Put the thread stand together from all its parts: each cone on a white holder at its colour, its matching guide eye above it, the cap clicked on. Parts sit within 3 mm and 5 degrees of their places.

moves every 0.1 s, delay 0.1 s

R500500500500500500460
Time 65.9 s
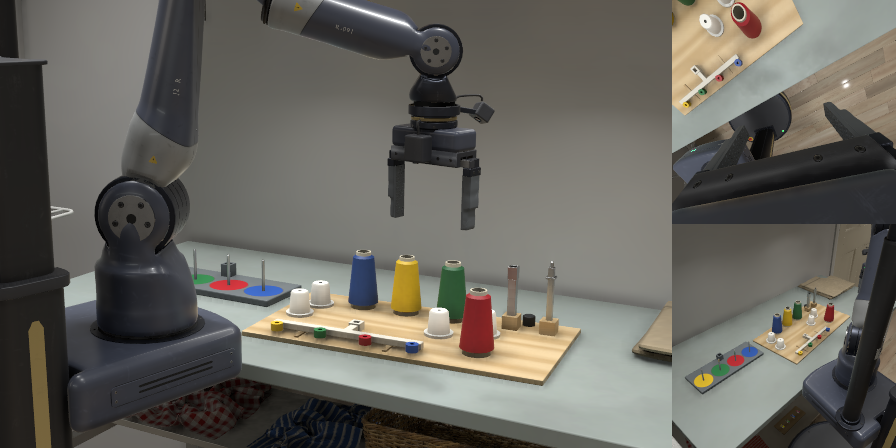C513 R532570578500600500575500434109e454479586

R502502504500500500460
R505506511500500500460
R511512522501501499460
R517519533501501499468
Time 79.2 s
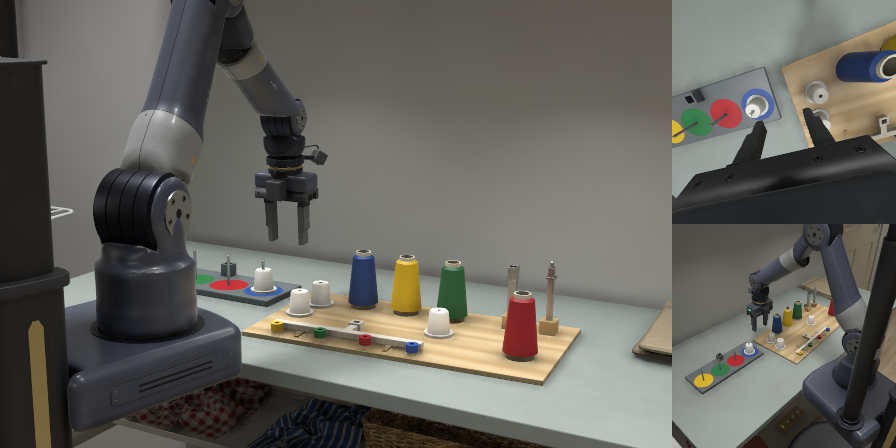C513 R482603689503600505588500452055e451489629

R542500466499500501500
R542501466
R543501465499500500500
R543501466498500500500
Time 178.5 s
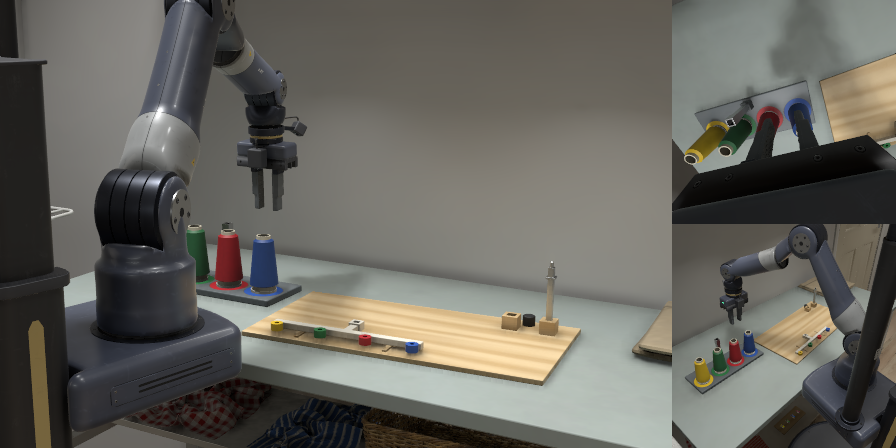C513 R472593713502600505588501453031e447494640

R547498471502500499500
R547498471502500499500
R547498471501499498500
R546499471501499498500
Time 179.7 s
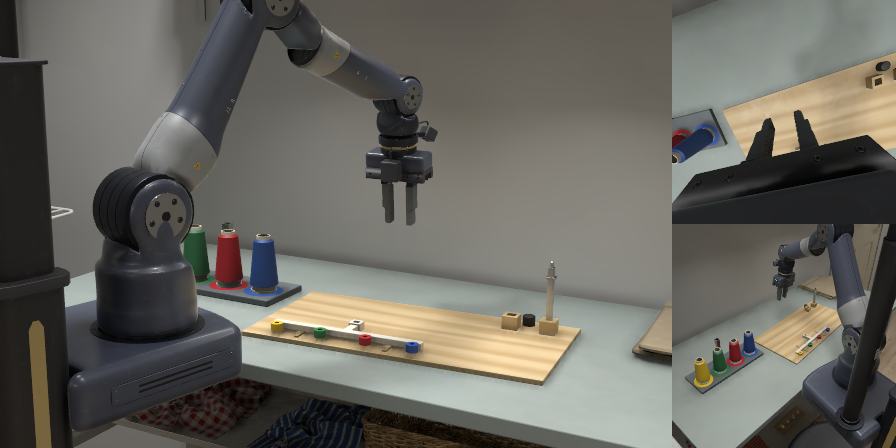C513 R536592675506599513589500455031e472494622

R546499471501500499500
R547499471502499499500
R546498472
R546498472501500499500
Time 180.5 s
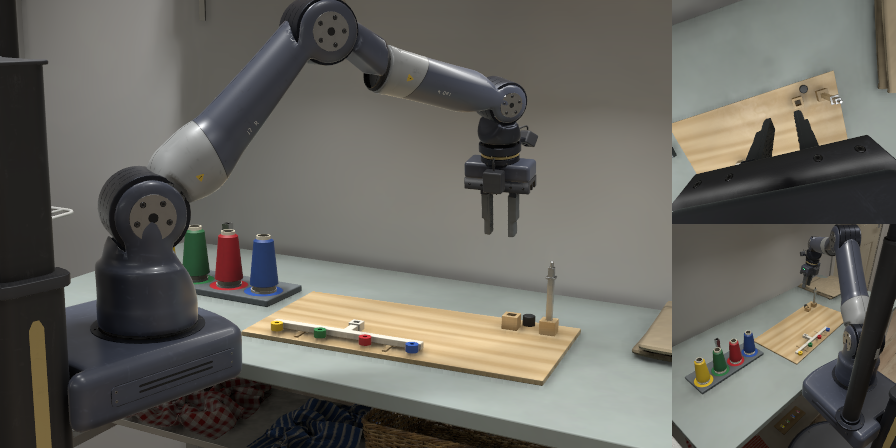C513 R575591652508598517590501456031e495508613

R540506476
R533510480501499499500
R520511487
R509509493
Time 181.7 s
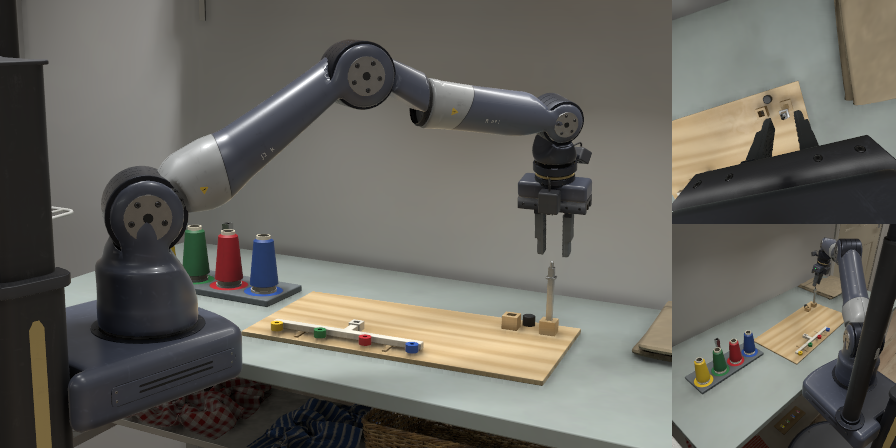C513 R590597643509598519590500457031e506521610

hold
R499499500
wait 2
R499504500500499499500
R499510501500498499500
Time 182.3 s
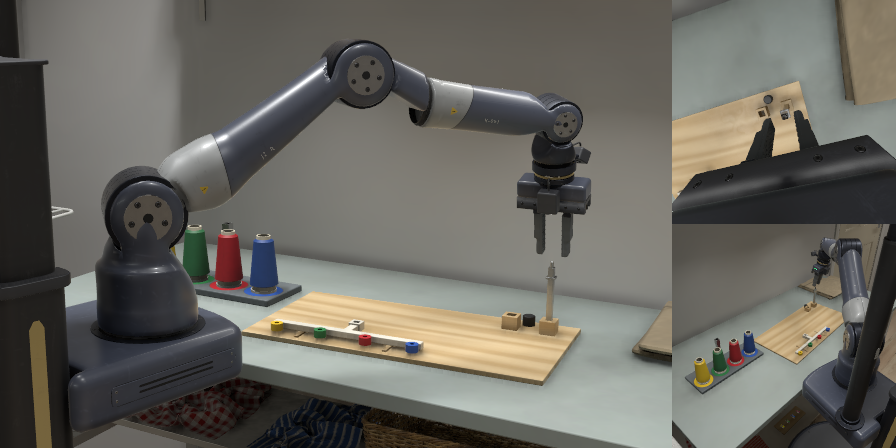C513 R590598643509598519591500458031e505520610

R499515501500498500500
R499517500
R499514500
R499509500
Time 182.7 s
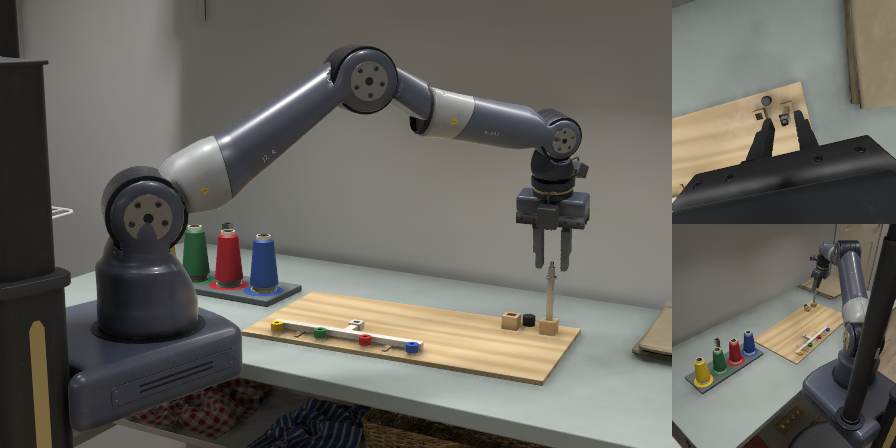C513 R590604643509598519591500459031e507523610

R499504499
hold
hold
hold
R499499500500500500469
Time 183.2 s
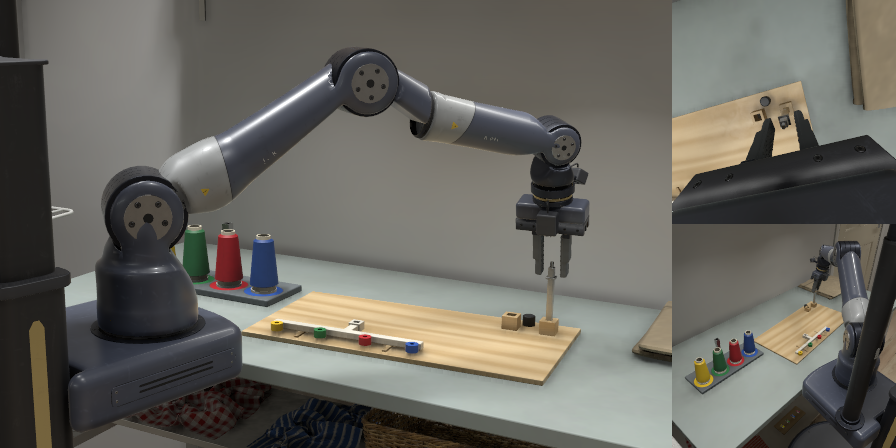C513 R590606643509598519591500459031e507523610

hold
hold
hold
hold
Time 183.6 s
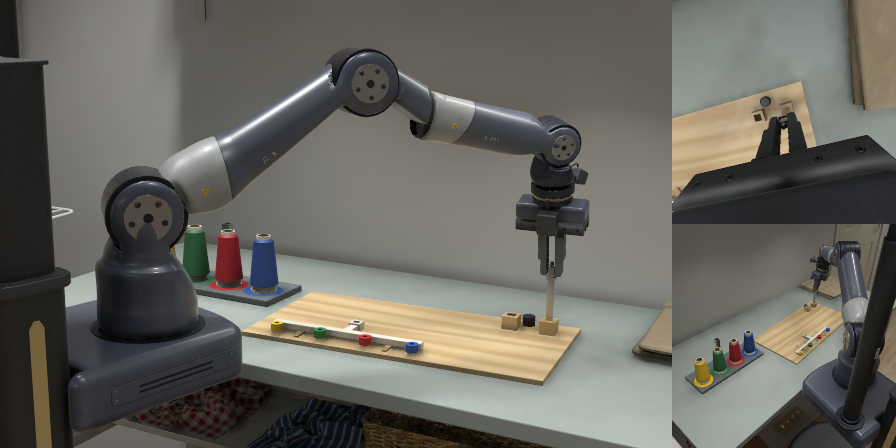C513 R590606643509598519591500459009e507523611

hold
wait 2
R499492499
R499484500
R498476500
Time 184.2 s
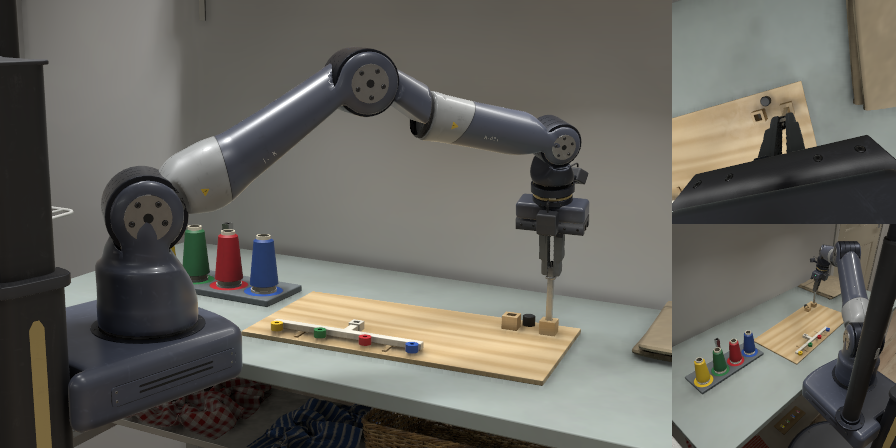C513 R590604643509598519591500459009e506522610

R495472502
R483469509
R470470517
R461475523500501500500
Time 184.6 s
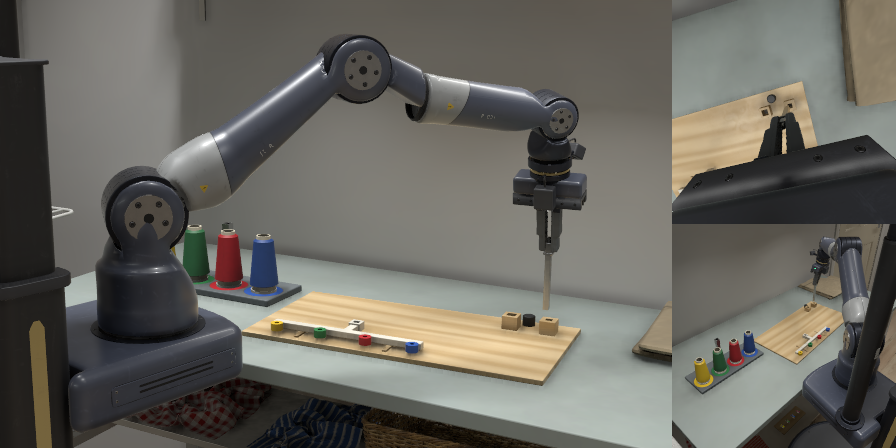C513 R584590647509598519591500459009e500513611

R456482525
R454488526
R454491527
R454492527500501500500
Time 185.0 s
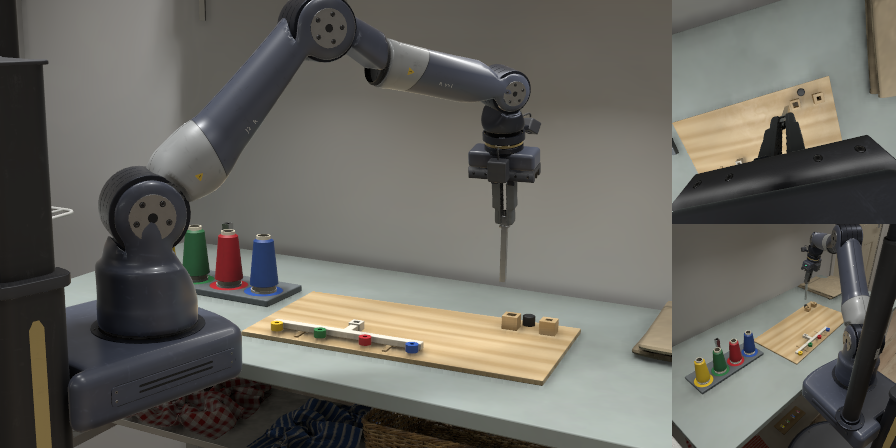C513 R564585659509598519591500458009e486500614

R454492527
R454493526
R454493527
R454493527500501500500
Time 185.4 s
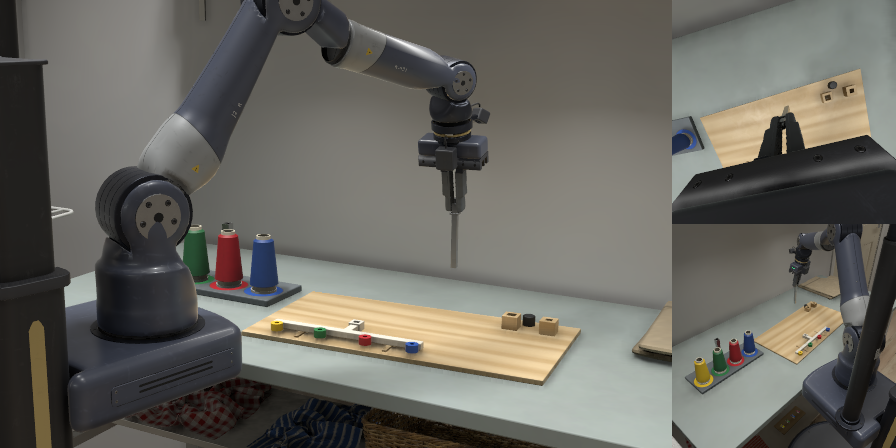C513 R547582669510598518590499457009e473492617

R454493526
R455493526
R454493527501501501500
R455493526
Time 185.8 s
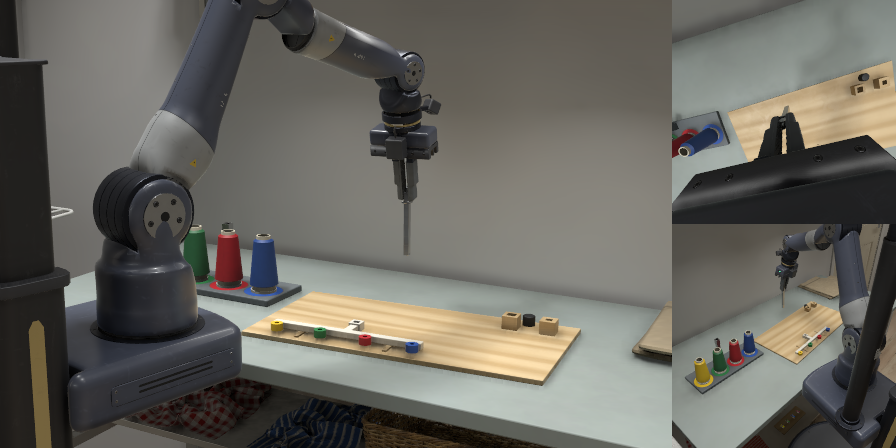C513 R524579683510598519589499455009e462488619

R455493526500501500500
R455493526
R455492527
R455493526
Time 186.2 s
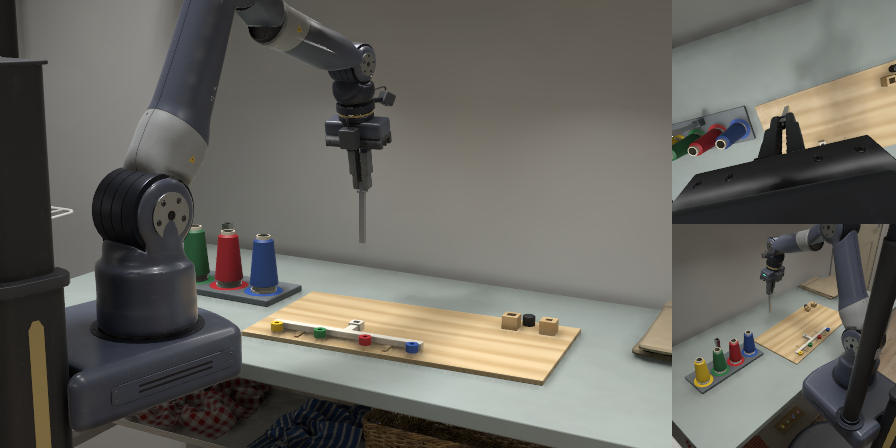C513 R507577693510598518589499454009e453485621

R455493526500501501500
R455493527
R455493526
R455493526501501500500
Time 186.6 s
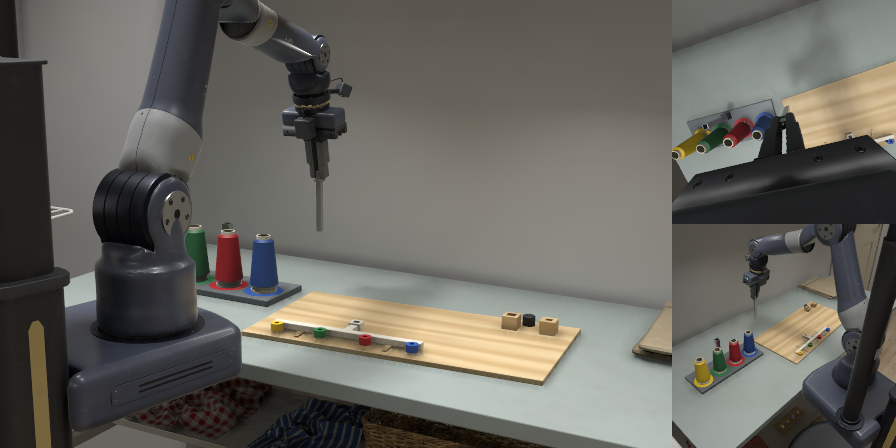C513 R485574707510598518589500454009e446485624

R455493526
R456493526
R455494526
R455495526500501500500
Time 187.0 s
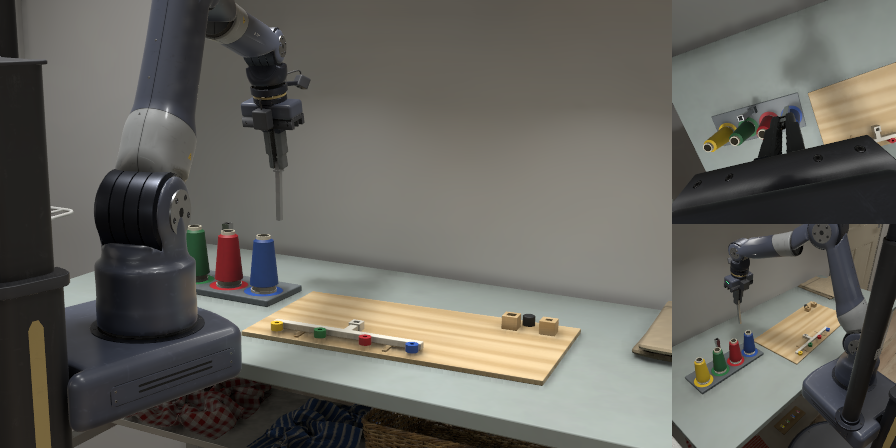C513 R465571719510598518588499453009e440487630

R456497526
R462502523
R468505519
R480507511
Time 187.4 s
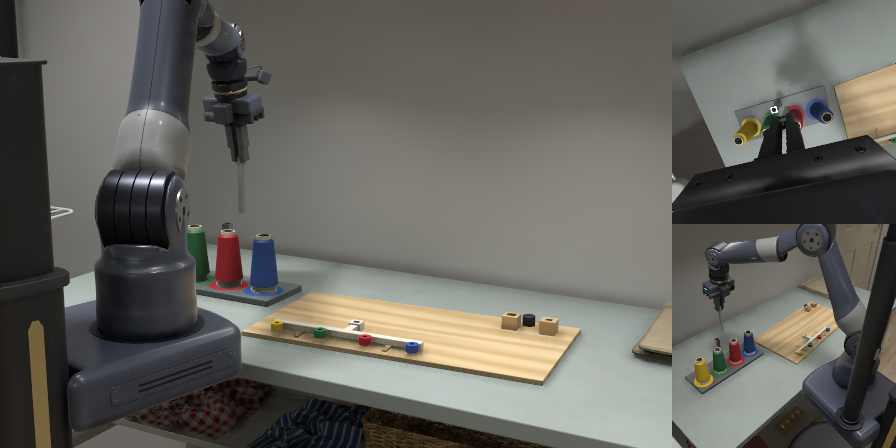C513 R449571728511598518588499452009e434491637

R491508504
R498505500
hold
hold
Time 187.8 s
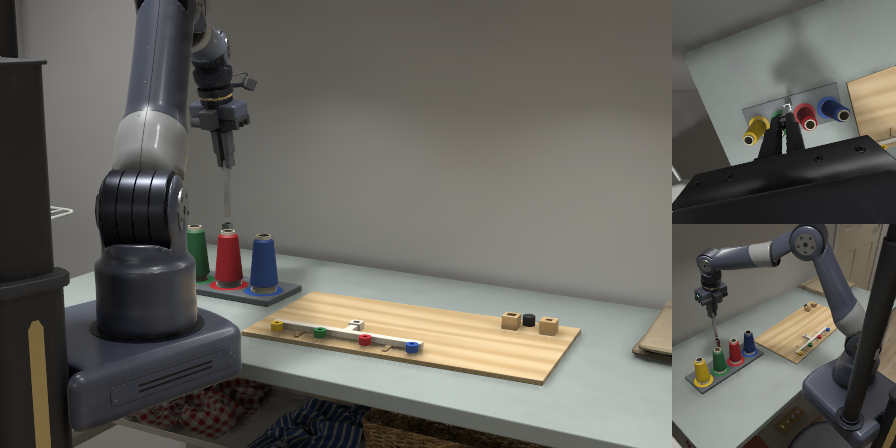C513 R445574731510598518588499452009e433492639

hold
R500499499500501500500
R500500499
R501502498501500501500
R501503497
R501504497
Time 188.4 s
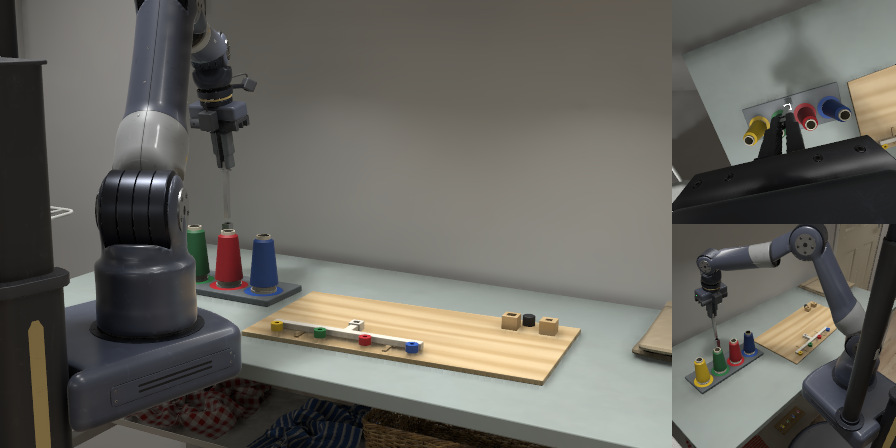C513 R445575730510598519587500451009e434492639

R500504499501500500500
R500504499
R500504499
R500504498
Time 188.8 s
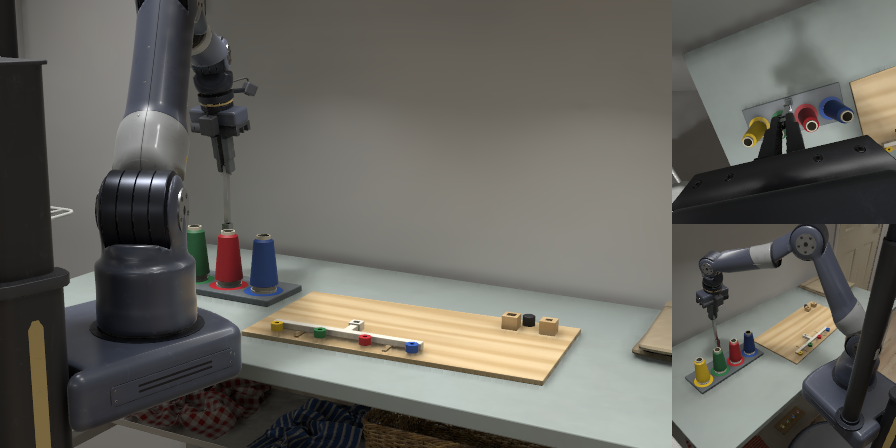C513 R445577730510598520587501451009e434492639

R500504499
R501503499
R501503499
R500504499
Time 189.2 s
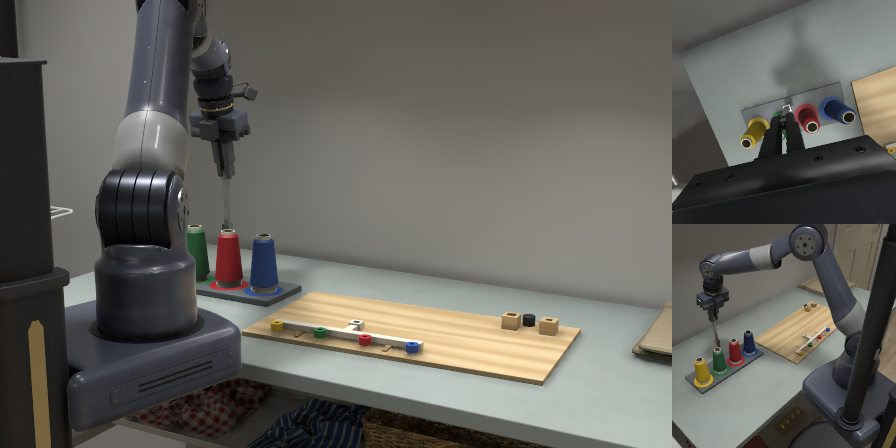C513 R445579730510598519587501451009e434492639

R500504499
R500504498
R501503498
R501504499
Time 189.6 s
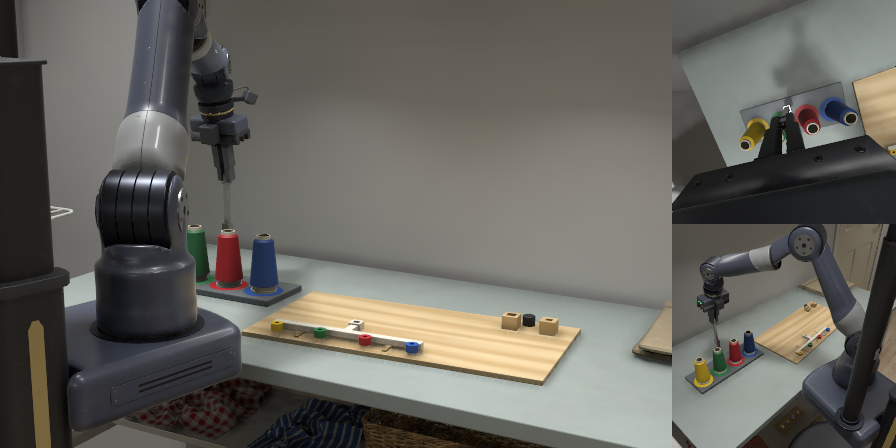C513 R445581730510598519587501451009e434493640

R500503499
hold
hold
hold
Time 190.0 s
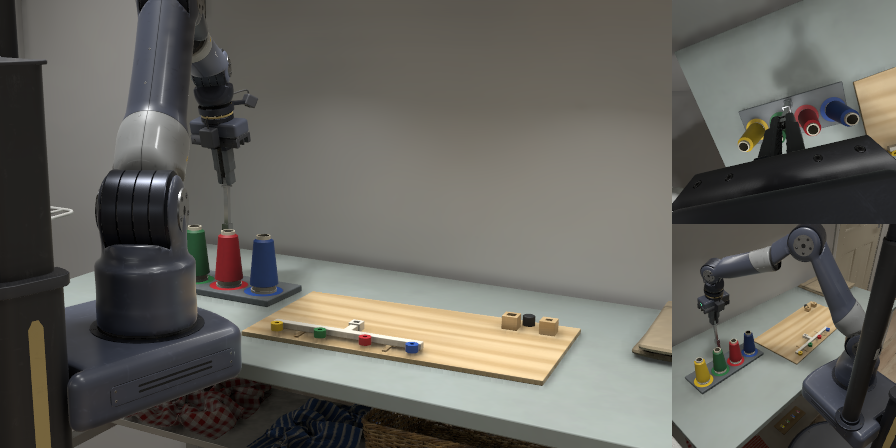C513 R445582730510598519587501451009e434493640

hold
hold
R502500498
hold
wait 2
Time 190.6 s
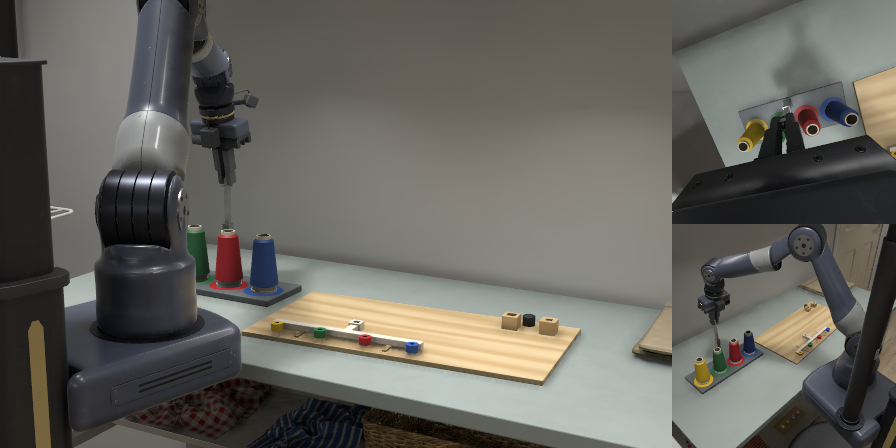C513 R446582730510598520587501451009e434493640

R501500499500500500530
hold
hold
R500499499
hold
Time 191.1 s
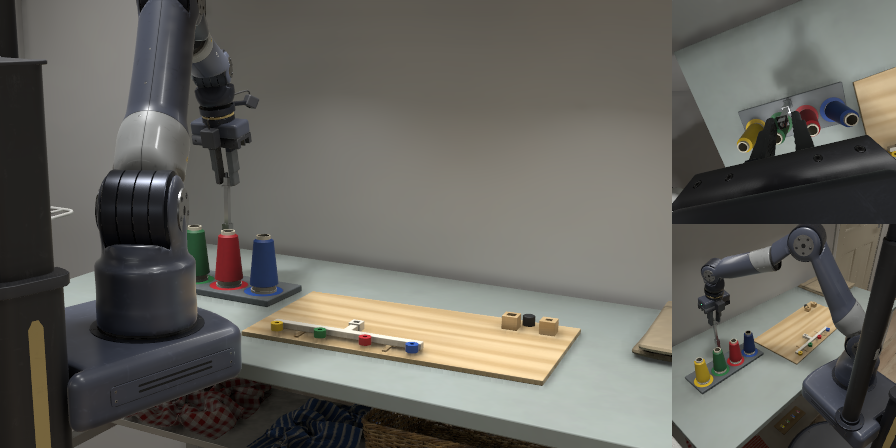C513 R446583730510598519587501451033e434493640

hold
hold
hold
R500490499
R501481498
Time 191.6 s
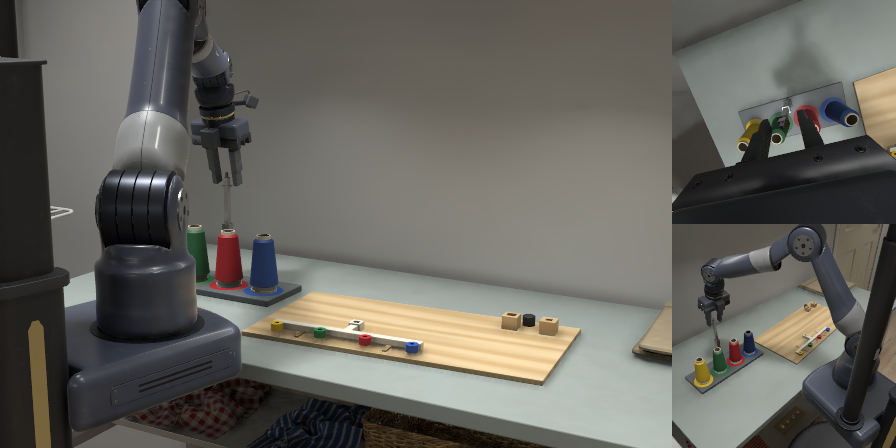C513 R446582730510598519587501451039e434493640

R504474493
R509475486499500500500
R518486474498499501500
R527501464497499502500
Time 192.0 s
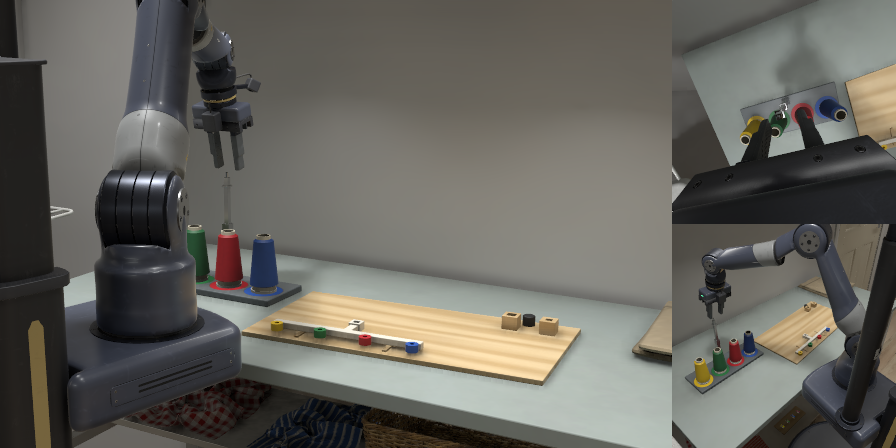C513 R448572726509598519588501452039e435488633

R531511458497499501500
R530517458497499501500
R529520458497499501500
R530521458497500501500
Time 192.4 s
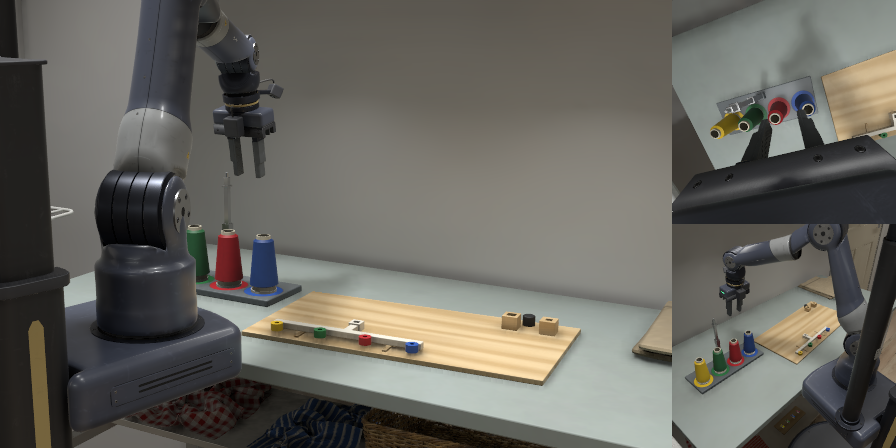C513 R461578709507599515588501453039e440484624

R529521459498500501500
R529521460498499501500
R530522459497499501500
R529521460497499501500
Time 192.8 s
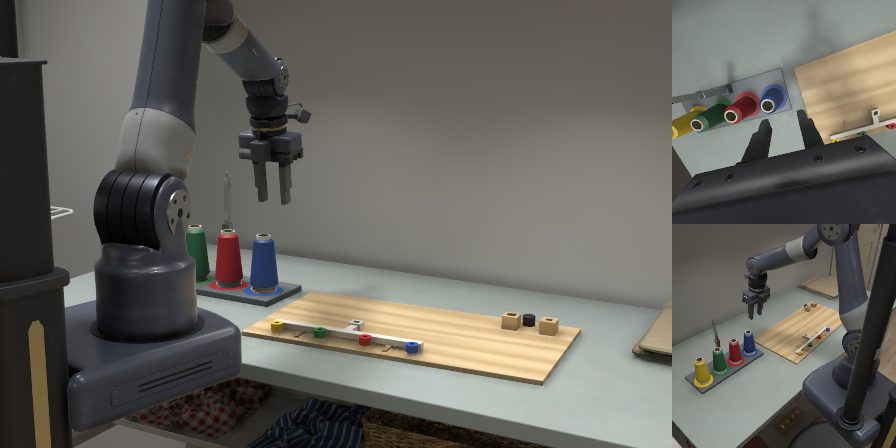C513 R474588691505599511589501454039e444483619

R529521460497499501500
R529521459497499501500
R529521460497499501500
R529522460497499501500
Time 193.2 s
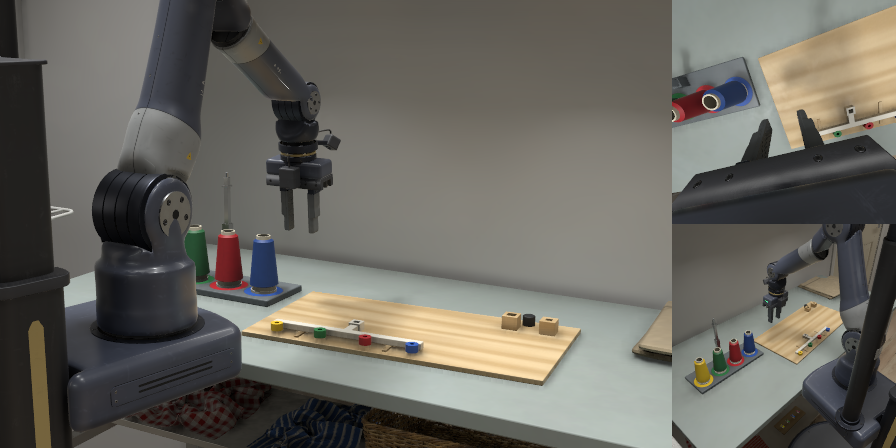C513 R489598672503600507590501456039e451483617

R529523460497500501500
R528523460497500501500
R527525462497499500500
R526527464497499500500
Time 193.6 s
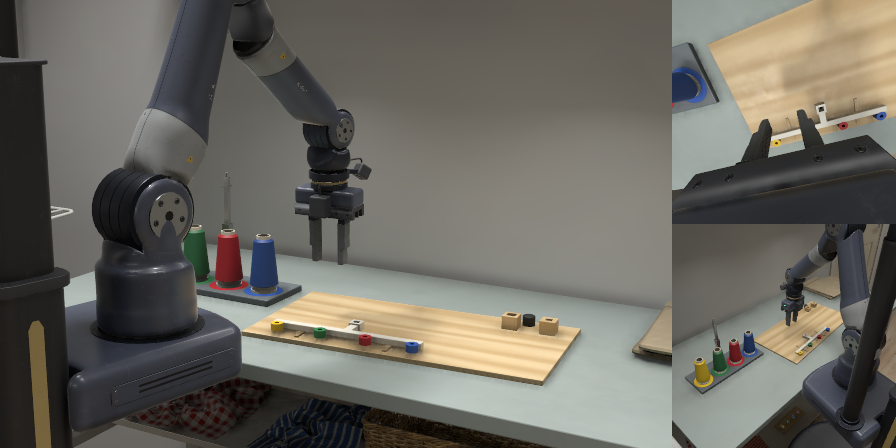C513 R500608656501600503590501456039e461486616

R522527470
R516526477498500500500
R509520487
R504514494
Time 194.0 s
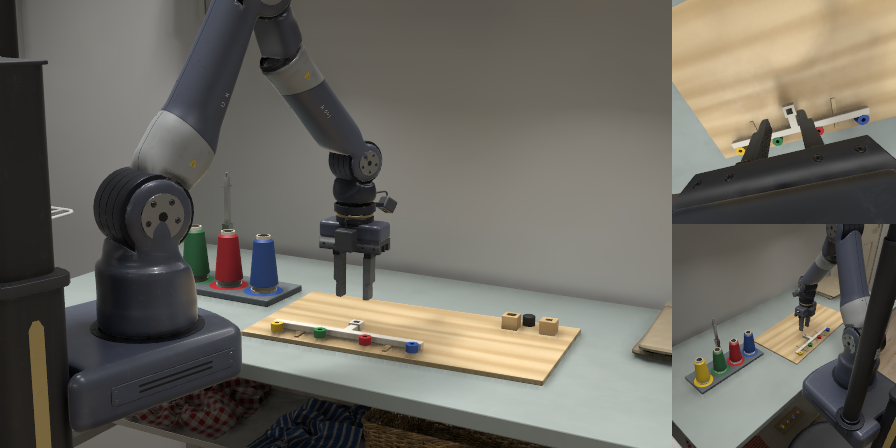C513 R509620645500600500590500457039e471491617

R501506498
R500502499500500500500
hold
hold
hold
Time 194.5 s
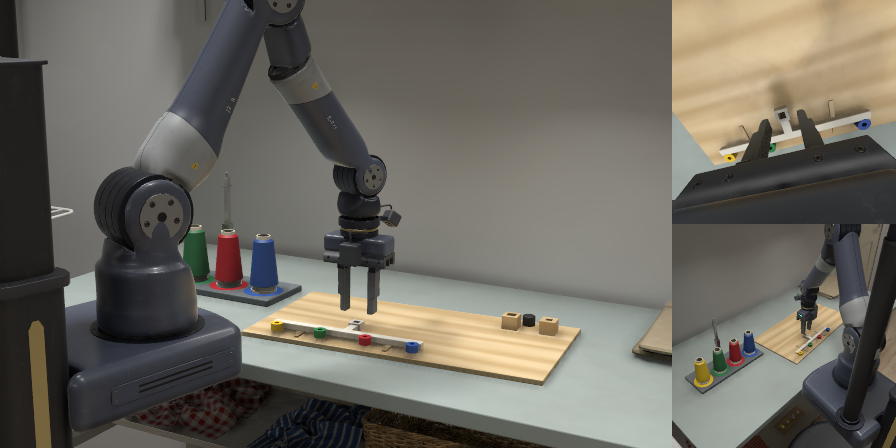C513 R509622644500600500590500457039e472492618

hold
R499499500
R499499501
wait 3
R499504499
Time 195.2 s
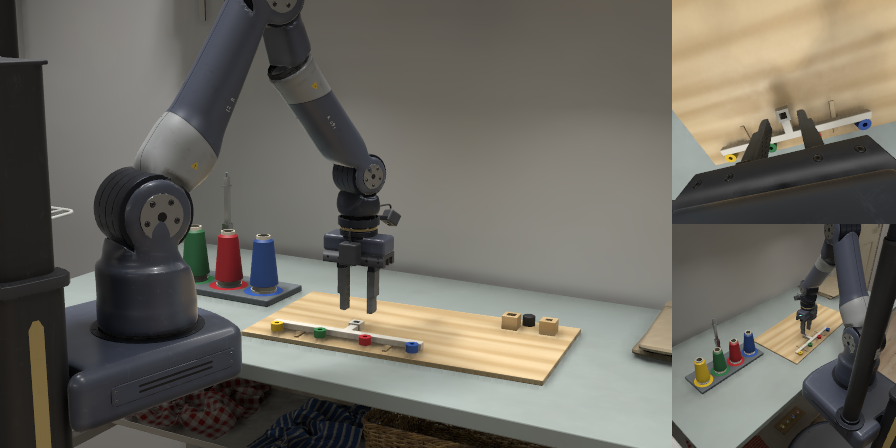C513 R509622644500600500590500457039e472492618

R498509499500499500500
R499513499
R499515499
R499513499
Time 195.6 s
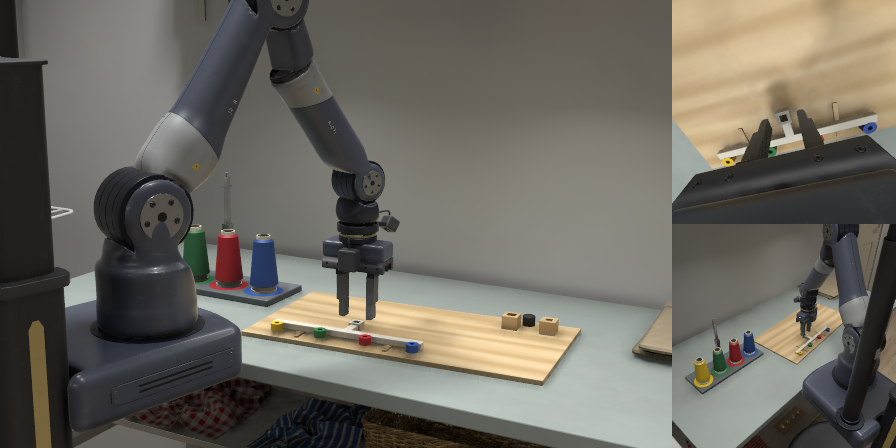C513 R509627644500600500591500458039e475495620

R500509500
R500504500
hold
hold
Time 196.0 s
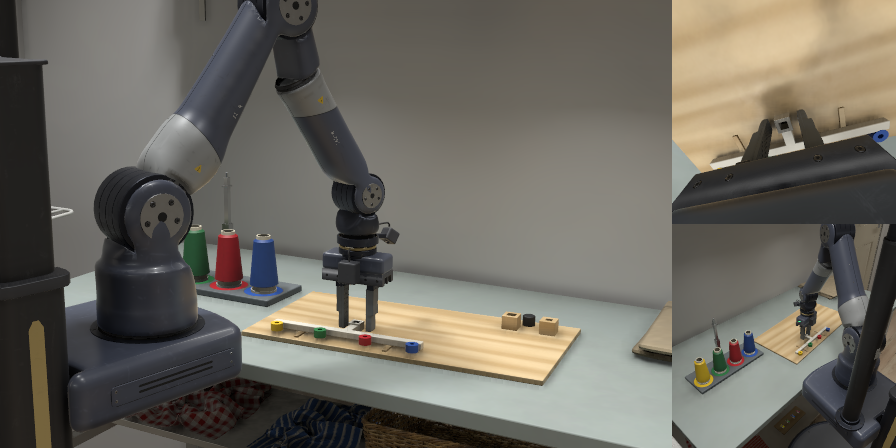C513 R509630644500600500591500458039e477496622

R500500499500500500461
hold
hold
hold
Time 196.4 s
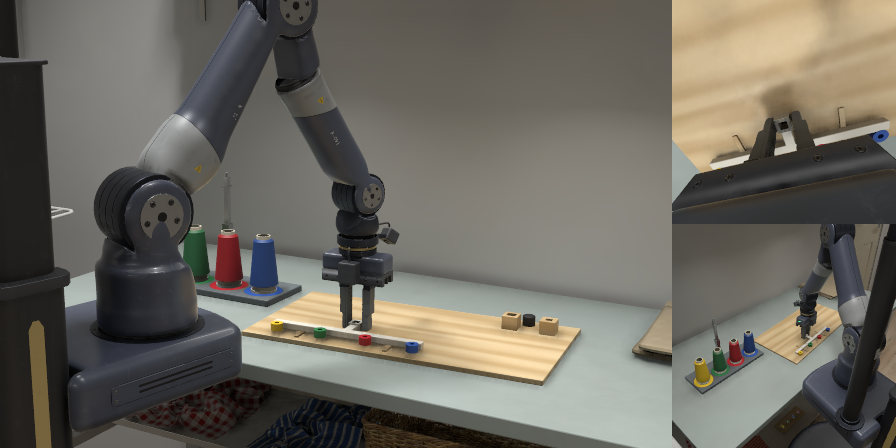C513 R509630644500600500591500458020e477496622

hold
hold
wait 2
R499491500
R498480501
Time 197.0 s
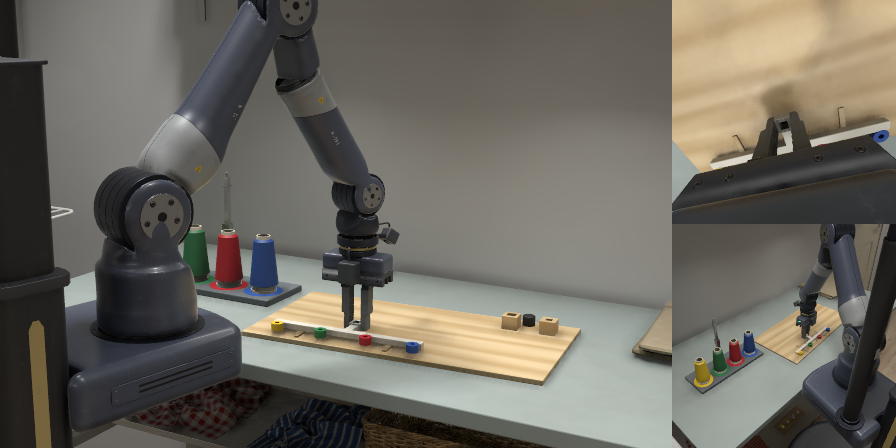C513 R509628644500600500591500458020e476495621

R495468506
R490459513
R484458522500501500500
R479463528
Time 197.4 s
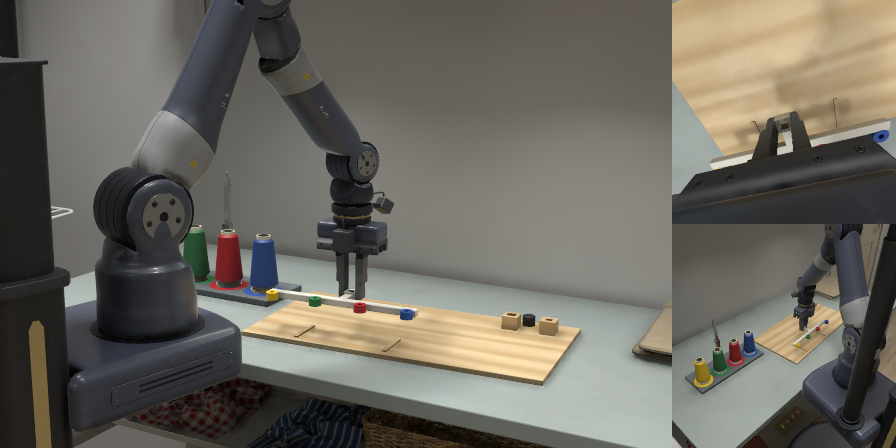C513 R504613650501600500590499457020e464487617

R476469532
R474473534
R473476537500501501500
R472479538
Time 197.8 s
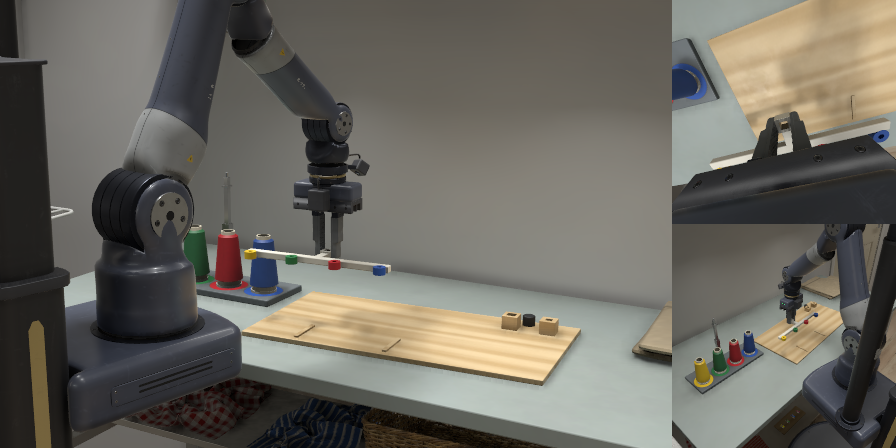C513 R492599667500600499590500456020e454484617

R471480538501501500500
R471480538501501500500
R472480538
R472480539500501501500
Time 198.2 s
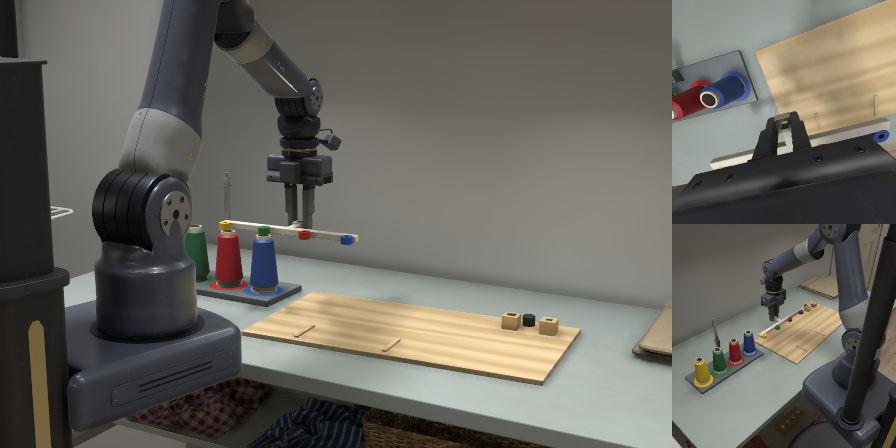C513 R480592682501600500589499455020e448484621

R472480538
R472480538500501500500
R472480538
R472480538501501500500
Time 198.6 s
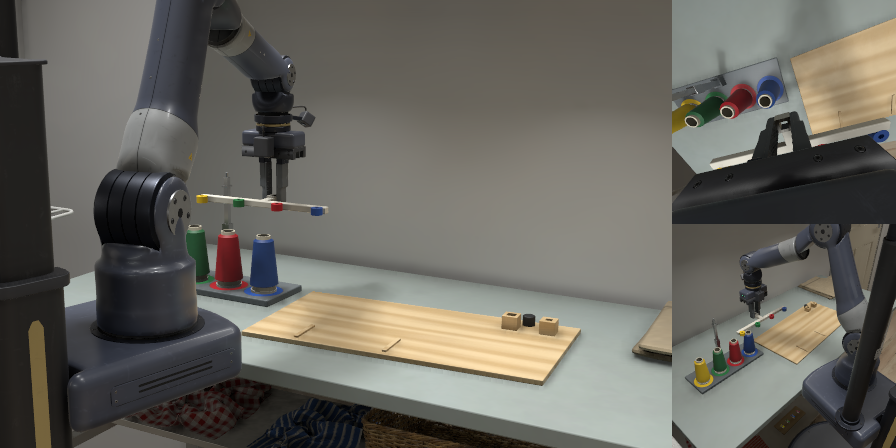C513 R468583699501600499589499454020e443486628

R472480538
R472480538
R472481538500501501500
R472484537
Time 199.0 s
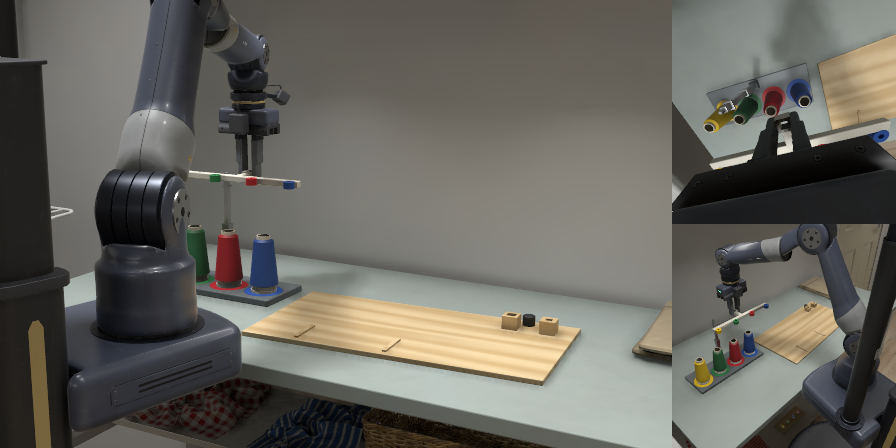C513 R455574717500600500588500452020e439491637

R475489534501501500500
R479495529
R486501518
R493505508
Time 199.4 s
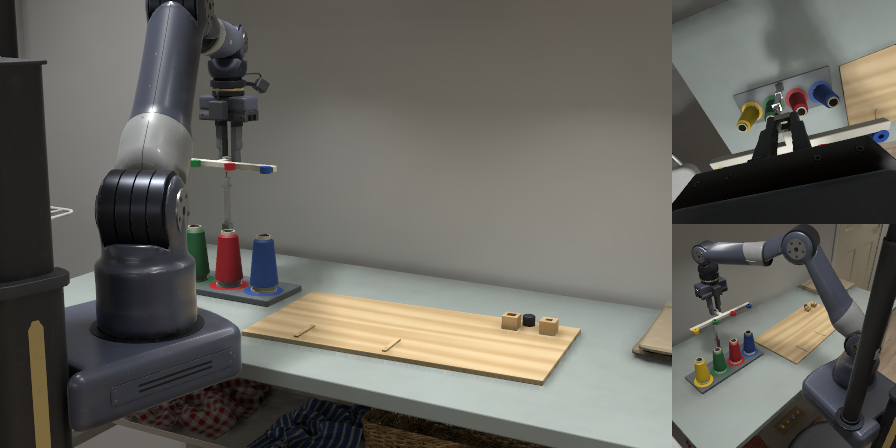C513 R446572729500600500587500451020e436498646

R498503502
hold
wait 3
R501499498
hold
